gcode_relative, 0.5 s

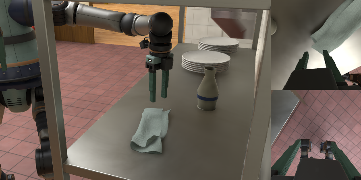R 408 43 173, 0 0 -100, 0 -100 0, 80. L 427 535 50, -1 0 -100, 46 -89 -1, 38. Camera 1262 288 432, -90 19 -38, 20 98 0

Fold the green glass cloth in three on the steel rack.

T2 G91 G1 X-0.3 Y0.5 Z-5.3 A-0.4 B0.2 C-10.9 S38.5
